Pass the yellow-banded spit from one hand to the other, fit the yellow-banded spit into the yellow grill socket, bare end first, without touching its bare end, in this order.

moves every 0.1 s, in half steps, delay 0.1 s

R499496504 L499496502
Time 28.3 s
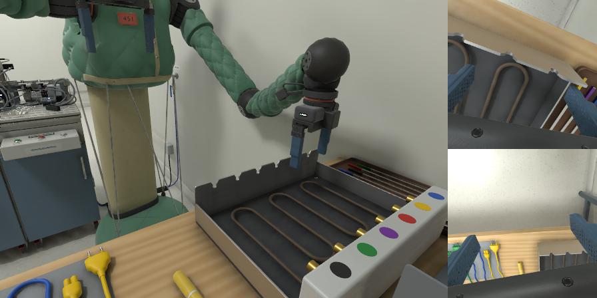C522 R447504389500600500573500568110e330477356 L550560385500600500573500568110e528551501

L477490456482500498500
R501498503 L441478386453500494500
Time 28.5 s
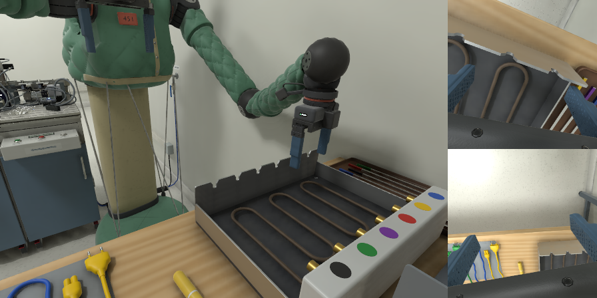C522 R447504389500600500573500568110e330477356 L550560383500600499573501568110e528551500

L435476384455502497500
L459482437473504503500
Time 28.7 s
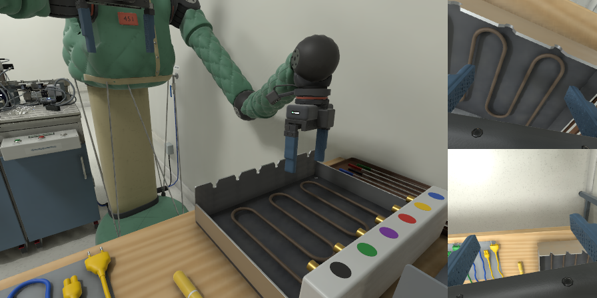C522 R447504389500600500573500568110e330477356 L542558369502598480574512566110e524552497

R501496504 L483484477486506514500
L488480485488508523500
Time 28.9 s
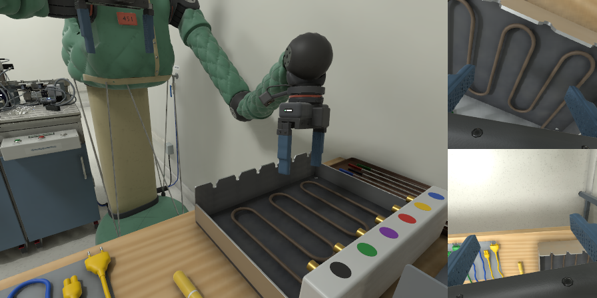C522 R447504389500600500573500568110e330477356 L539556364497596473575520564110e520553494

R502496505 L488474485487510529500
L493466489488510534500
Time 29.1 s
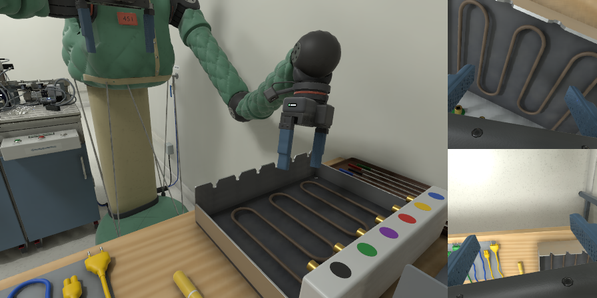C522 R447504389500600500573500568110e330477356 L538554363489595470574528561110e519553493

L499456496486508533500
L502450505484508533500
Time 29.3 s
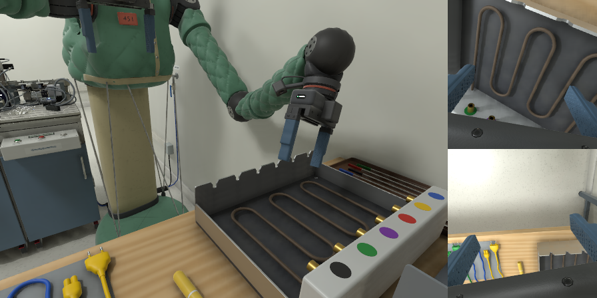C522 R448504389500600500573500568110e330477356 L538551361475591466572541556110e518552491

L505446517482508532500
L505440527480506531500
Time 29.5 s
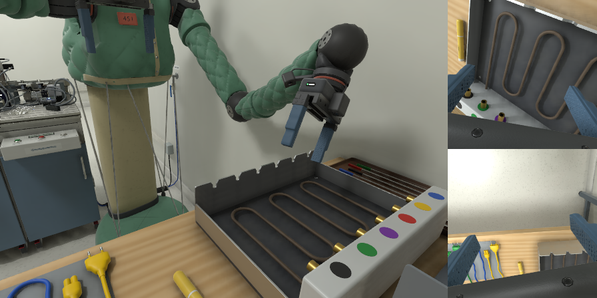C522 R447504389500600500573500568110e330477356 L538545362464585462568552551110e517552490

R501496504 L501440539475506527500
L495440549472506524500e496524524
